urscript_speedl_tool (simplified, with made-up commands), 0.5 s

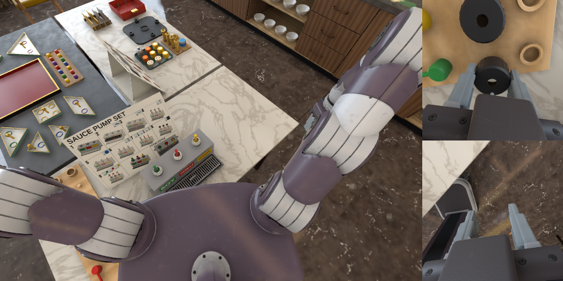R 394 623 388, 0 100 -1, 99 0 16, 48. L -371 866 77, 0 100 1, -35 0 94, 50. Base. Camera 1693, 0 89 47, 100 0 0

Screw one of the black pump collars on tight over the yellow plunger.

right: speedl(in_tool([0.001, 0.001, 0.001, 0.00, 0.00, 0.00]), a=5)
right: rq_move(123)
left: speedl(in_tool([-0.156, 0.099, -0.176, 0.02, 0.01, -0.16]), a=5)
left: rq_move(135)
set_base([0.000, 0.000, 0.000])
